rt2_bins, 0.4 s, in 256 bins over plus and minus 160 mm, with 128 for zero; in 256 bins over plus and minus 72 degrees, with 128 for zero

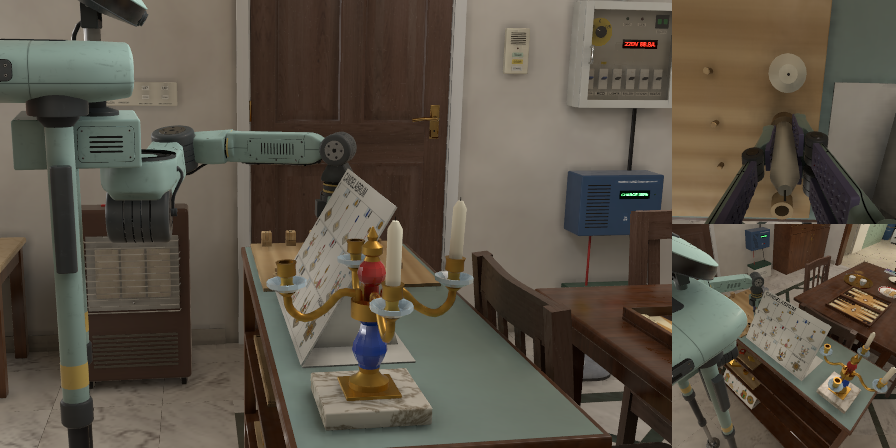R 651 194 53, 0 0 -100, -9 -100 0, 17. Base. Camera 151 -1523 515, 27 94 -21, 96 -27 2

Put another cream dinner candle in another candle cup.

0 127 129 149 128 128 129 232 128 128 128
